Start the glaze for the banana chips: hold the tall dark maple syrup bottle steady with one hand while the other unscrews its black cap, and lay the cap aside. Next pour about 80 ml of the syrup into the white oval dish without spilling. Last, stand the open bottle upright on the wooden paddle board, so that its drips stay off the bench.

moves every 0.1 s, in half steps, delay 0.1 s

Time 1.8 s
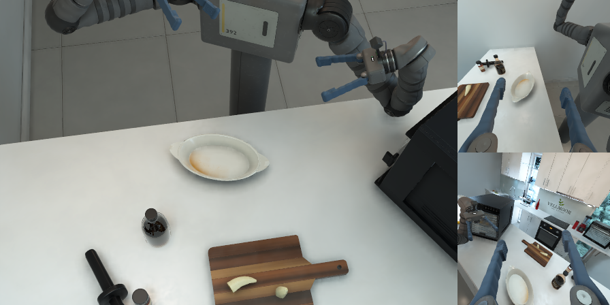C562 R486742467564519425437457435124e385788511 L567797465407536493499518598124e643854485

hold
R498506496 L497500501
R492514490501500498500 L493500500502502501500
R483532478504502498500 L486498500502504501500
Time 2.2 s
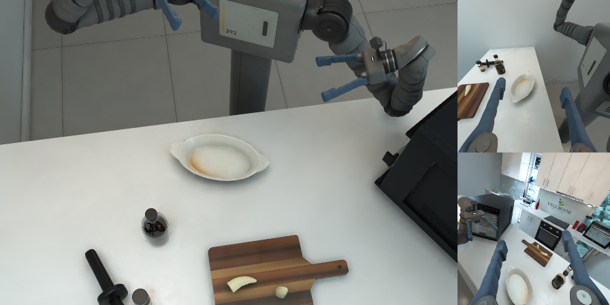C562 R485742467564519425437457435124e385789511 L567797465407536493499518598124e643854485

R473554461507502497500 L478496500503506502500
R462578445509504496500 L464494501507510504500
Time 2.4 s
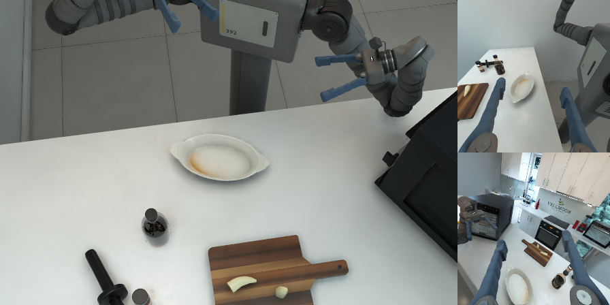C562 R484744465563520425437458435124e384792512 L566797465407535494500518598124e643854484

R450596433510504495500 L448494500507514507500
R446608425511506493500 L431492501509520508500
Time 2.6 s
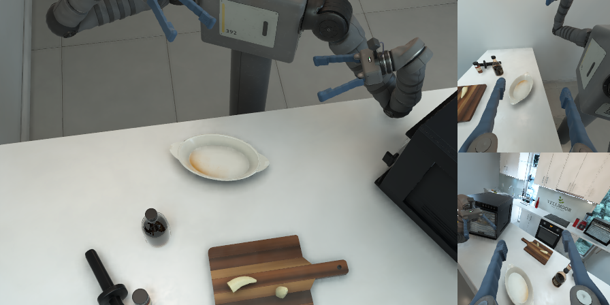C562 R481750461563521425436460435124e382800515 L563796465406534497503516599124e642854482

R443614421511506493500 L419490501510524511500
R443616421514506492500 L409488501511526512500e453504444
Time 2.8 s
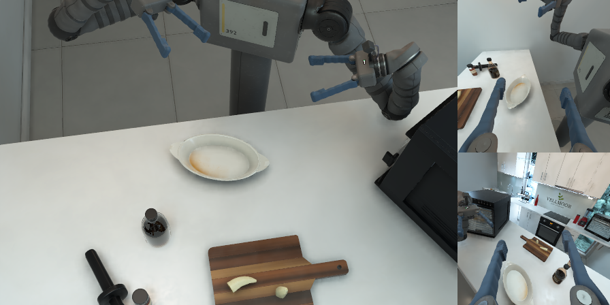C562 R477759455563522425434463434124e381808519 L558796465405532503508514599124e640854479

R442616420514506492500 L404488503512528515500e440508441
R442618420513506494500 L399488502510530514500e431510437
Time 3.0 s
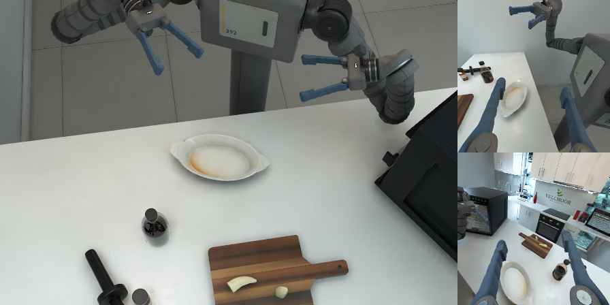C562 R473768449562523425433467434124e381815523 L551795465405529511515511598124e636854474

R442618420513506494500 L397490501509530515500e423510439
R442618420513506494500 L396490500508530514500e417510440
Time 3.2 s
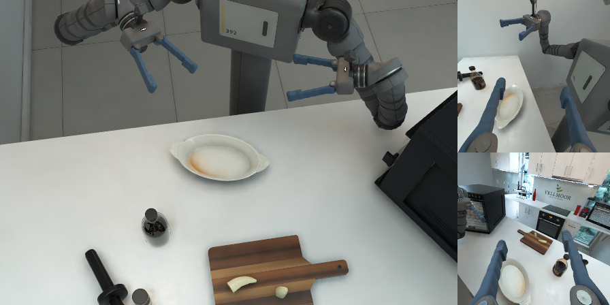C562 R468777442561525425431471434124e381822527 L543794465405525520523509597124e630855469

R442616420513506494500 L396492500505530515500e411510443
R442616420513506494500 L396492500500530514500e407508445
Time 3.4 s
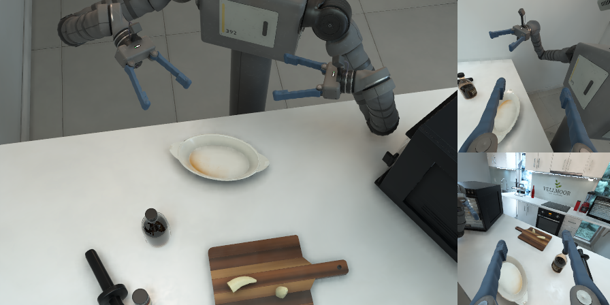C562 R464786436561526425430474434124e382826530 L535793465406521528531508595124e624855464

R442616420513508494500 L397494498496530514500
R442618420514508492500 L398496497494530513500
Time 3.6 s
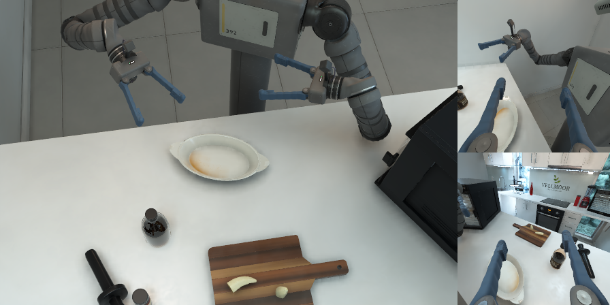C562 R459795429561528425429478434124e383831531 L527793465408517536538509592124e616856460

R442618420514508492500e522550502 L402500494490530512500
R441618422514506492500e525548494 L406502492486528510500
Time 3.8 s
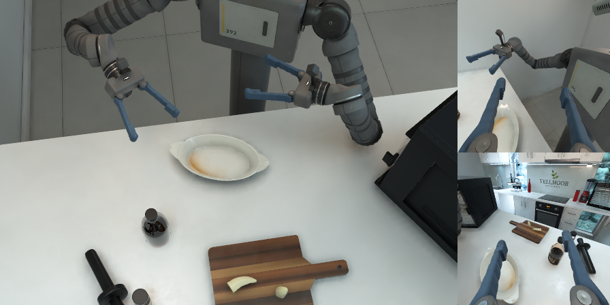C562 R455804423560530425427482434124e385834532 L519792465411515544546512588124e609855456

R442616420513506494500 L409504490482526510500
R442616420513506494500 L416506487480524506500
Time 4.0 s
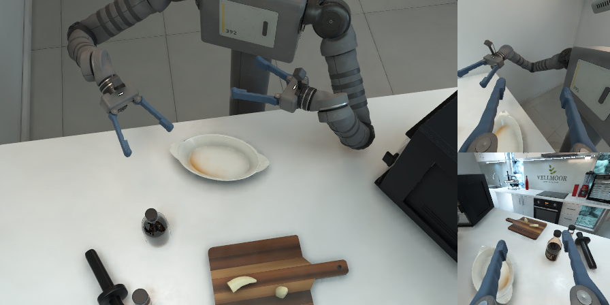C562 R451813417559531426426486435124e387838531 L511792464415514550552516584124e603854452

R442616420511508493500 L423510484476522504500
R446618421511508493500 L430514479473520502500
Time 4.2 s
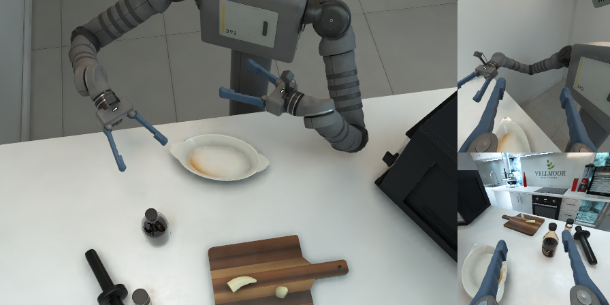C562 R446822410559533426425489435124e389841529 L505793463418516555558522579124e598851448

R455618422513506494500 L436516474472518499500
R471612427513506494500 L444518469470516495500
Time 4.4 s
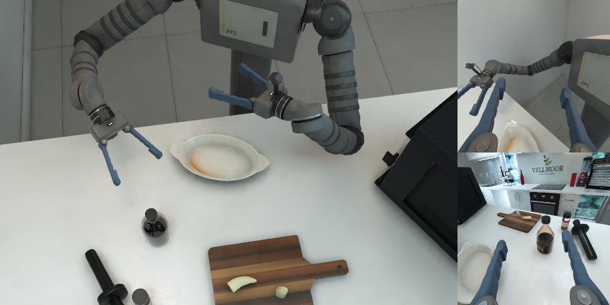C562 R442831404558534426423493436124e392843527 L499794461422520559562528573124e594847445

R486602432510506495500 L450520463469514492500
R501586446509506496500 L458520466472512492500
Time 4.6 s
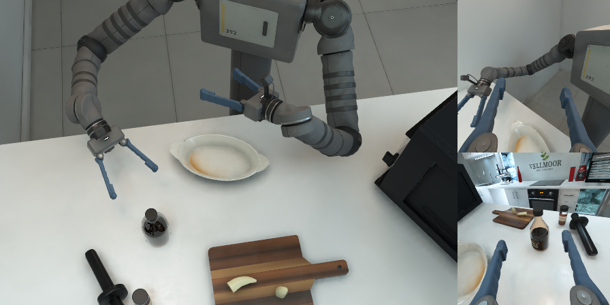C562 R440840398558536427423497437124e394845523 L495795458425526561566533568124e592841441

R509562460 L467516470477508492500e478450472
R511540476 L479512477483504494500
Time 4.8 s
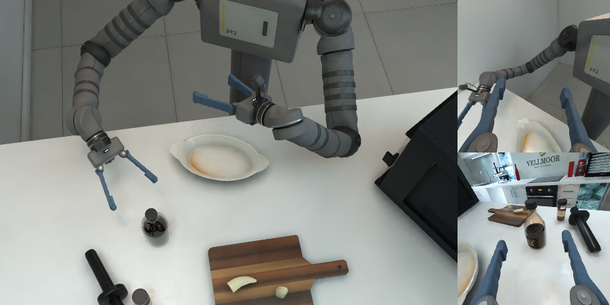C562 R440847394558537427422499438124e397847521 L491797456428532561569536563124e590837438

hold
hold
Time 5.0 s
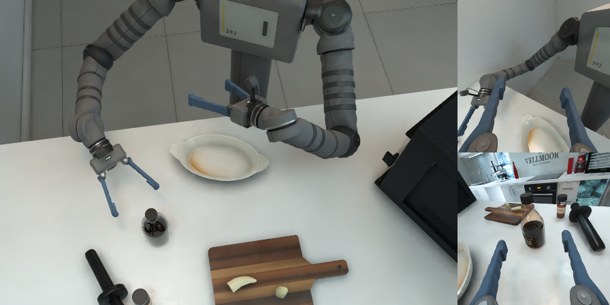C562 R441850392557537427421500438124e398848520 L490798454429536560570538560124e589835437

L498500499498500499500
L500500500
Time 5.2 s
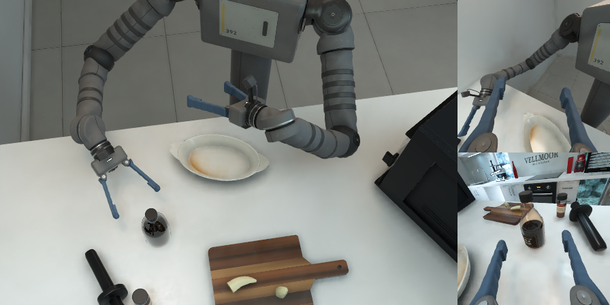C562 R441850392557537427421499438124e398848520 L490798453429537560571538560124e589834437

R500500500501500498500
hold
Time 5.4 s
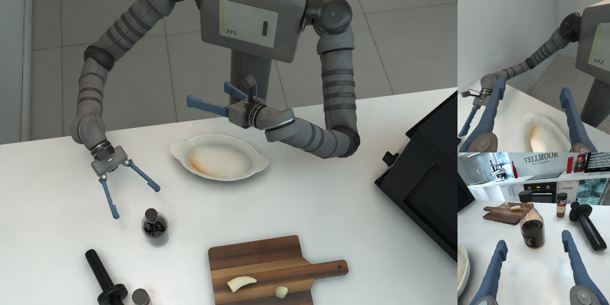C562 R441850392557537427421499438124e398848520 L490798453429537560571538560124e589834437

hold
R501500498500500500500
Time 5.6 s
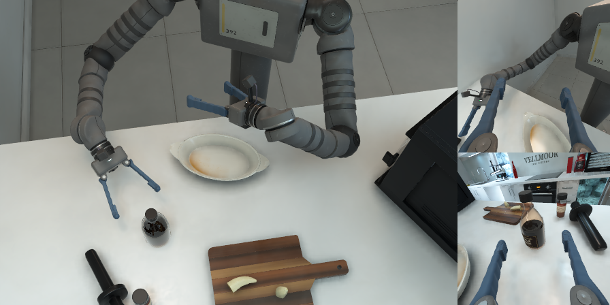C562 R441851392557537427421500438124e398848520 L490798453429537560571538560124e589834437

R507504493
R515510481
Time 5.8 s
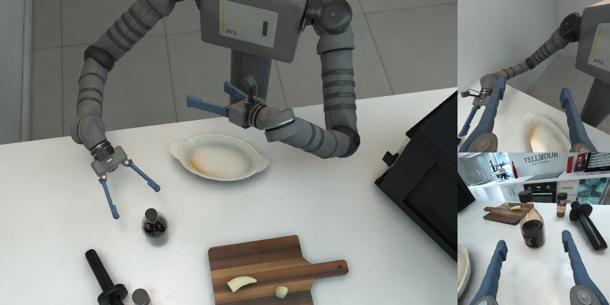C562 R441851391557537427421500438124e398848519 L490798453429537560571538560124e589834437

R529518462
R543528444
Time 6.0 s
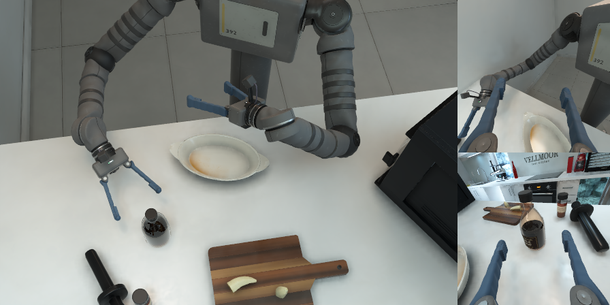C562 R443852389557537427421500438124e399848517 L490798453429537560571538560124e589834437

R552532433
R555536433
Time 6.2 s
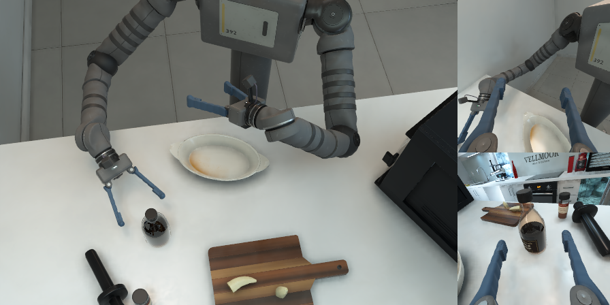C562 R447854384557537427421500438124e403849513 L490798453429537560571538560124e589834437

R549530438
R540528448500502500460
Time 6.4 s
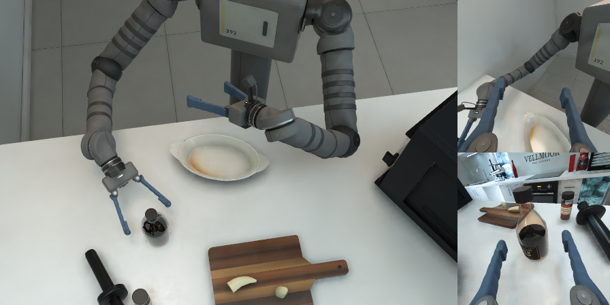C562 R451857379558537427421500438124e407850508 L490798453429537560571538560124e589834437

R529518462500502500460e536506466
R519514474500500500460
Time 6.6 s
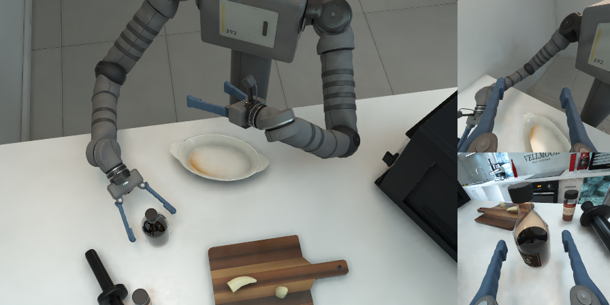C562 R454859376557537427421500438124e410850505 L490798453429537560571538560124e589834437

hold
R504504493499500502460
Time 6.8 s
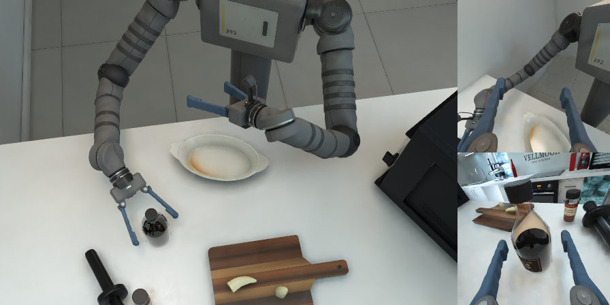C562 R455859374557537427421500438098e411850504 L490798453429537560571538560124e589834437

R502500497500500500464
hold
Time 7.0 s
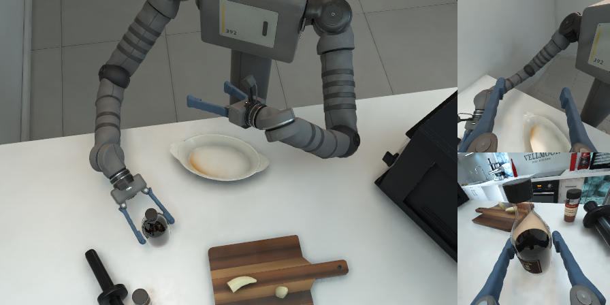C562 R455860374557537427421500438084e412850503 L490798453429537560571538560124e589834437

R500500500
hold
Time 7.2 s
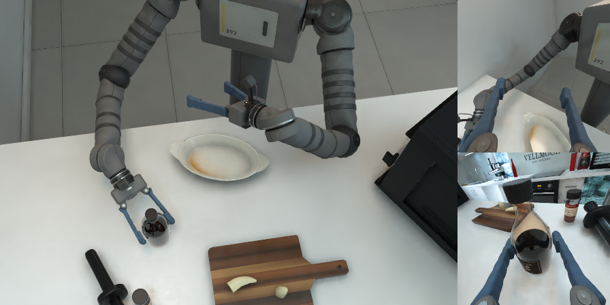C562 R455859374558537427421500438076e412850503 L490798453429537560571538560124e589834437

hold
hold
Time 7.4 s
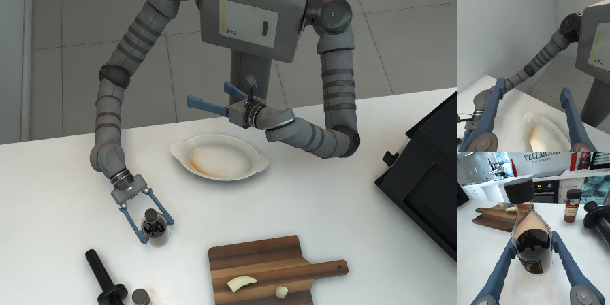C562 R455859374557537427421500438075e412850503 L490798453429537560571538560124e589834437

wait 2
R503492502 L493506489493502496460
R512482508 L486512477485504493460
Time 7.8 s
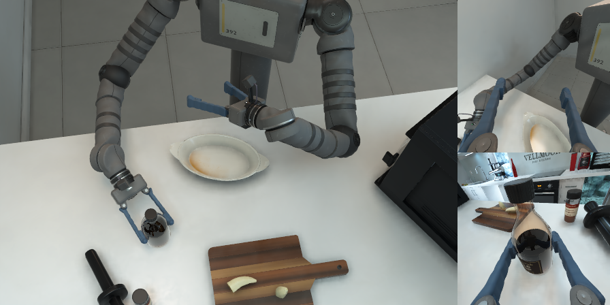C562 R455859374557537427421500438075e412850503 L489798453429538560571538559124e589834437

R529468518 L477520457475508487460
R552456530 L473528442468510480460
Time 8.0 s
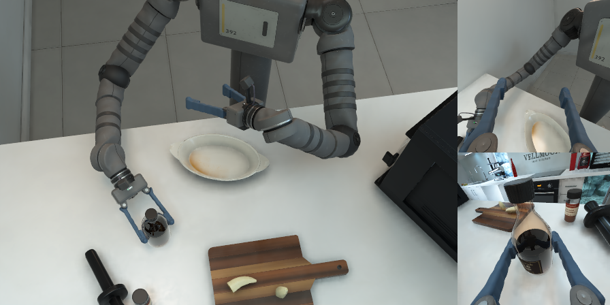C562 R457858375557538427421501438075e411850504 L488800451432543559573539556098e588830435

R575462545 L470534429462510474460
R592476556 L471536422459510472474
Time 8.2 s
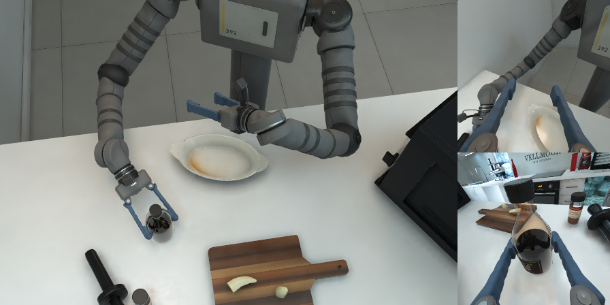C562 R462855378557538427421500439075e410851505 L486802445437553557577539550065e586822432

R591496558 L474536417460508470500
R581510551 L476536414460508470500
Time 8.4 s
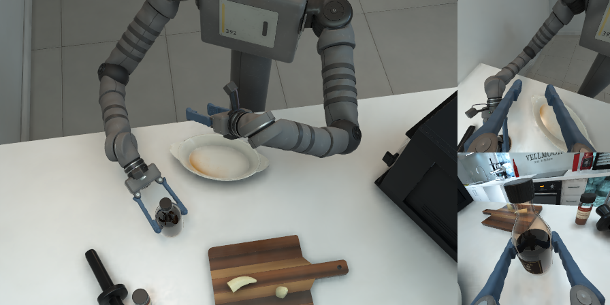C562 R469854382557538427421500439075e411853507 L483805439443563552582538544055e584812430

R557522536 L479536411459508467500
R535526523 L480536409459508467500e444394498
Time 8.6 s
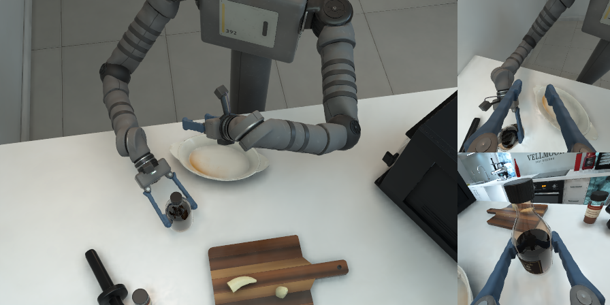C562 R475856386557537427421500439075e412855509 L482808432450573547586535538055e581803429

R517520511 L481534407460506465500
R506514506 L479534406460506465500
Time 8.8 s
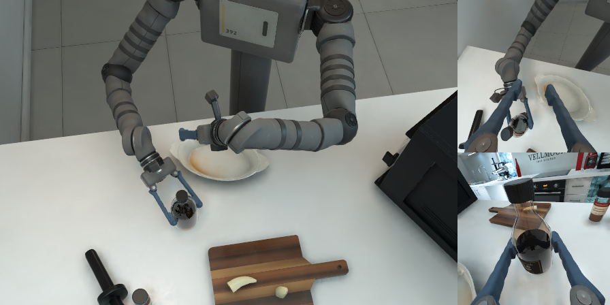C562 R476858387557537427421500438075e412857510 L480811425458582540590530532055e576795429

R503506502 L477534405460506465500
L474534403460508465500
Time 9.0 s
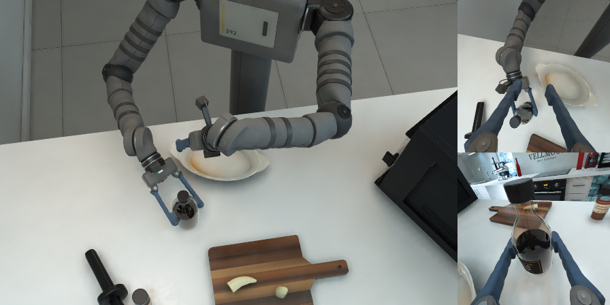C562 R477859387557537427421500438075e413857511 L478814417467589532593524528055e570788430

L473534400460506465500
R499498502 L473534400460506465500
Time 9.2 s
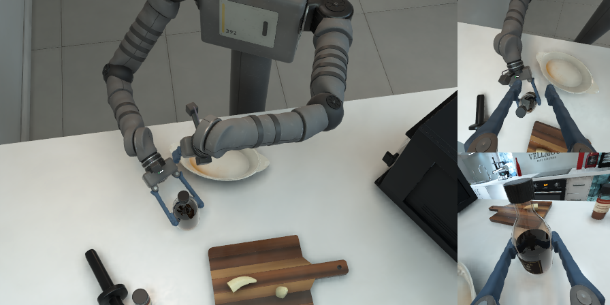C562 R477859387557537427421500438075e413857511 L477816410476594524596518524055e562781432

L478536401462506466500
L482536406464506468500
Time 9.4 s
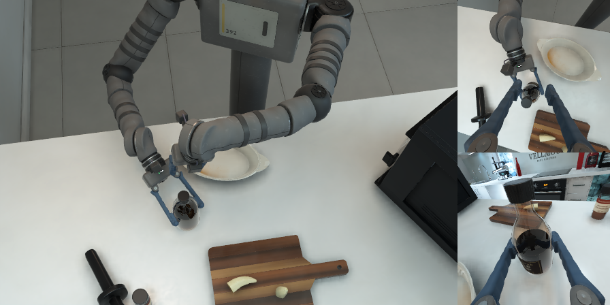C562 R477859387557537427421500438075e413857511 L475819402486598515597511521055e552776435

L493534422469506473500
L500528441475504479500
